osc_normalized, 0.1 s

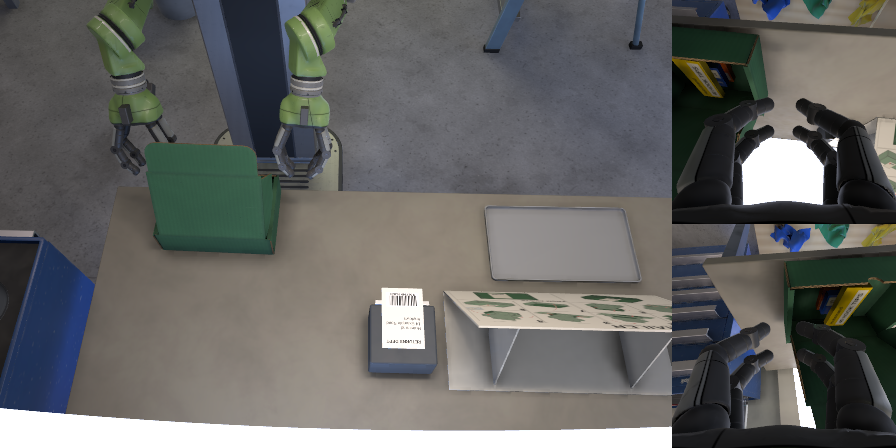R 410 -152 958, 51 6 -86, 2 100 8, 28, tips 18 -22 146, 18 21 147, -18 23 147, -18 -21 146. L 413 147 955, 57 -8 -82, 2 100 -9, 23, tips 18 20 146, 18 -19 146, -18 -19 146, -18 19 146. Base. Camera 1014 228 1898, -45 -1 -89, -2 100 0

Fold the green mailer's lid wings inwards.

[0.028, -0.038, 0.014, 0.002, 0.064, 0.060, 0.29, 0.000, -0.032, -0.003, 0.000, 0.033, 0.001, 0.000, 0.041, -0.006, 0.000, -0.033, -0.005, -0.023, -0.013, -0.021, 0.002, 0.000, -0.005, 0.46, -0.001, 0.035, -0.003, 0.000, -0.032, -0.005, 0.000, -0.032, -0.005, 0.000, 0.032, -0.003, 0.000, 0.000, 0.000]
